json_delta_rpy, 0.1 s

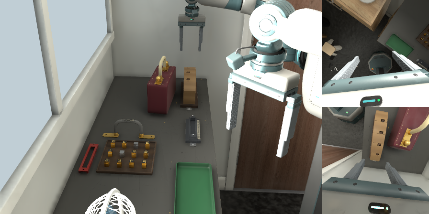R -24 -825 218, 0 0 -100, 73 -68 0, 80. L 588 30 377, 0 0 -100, 0 -100 0, 128. Base. Camera 1169 416 812, -55 -68 -48, -78 63 0

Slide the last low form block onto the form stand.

{"done": true}
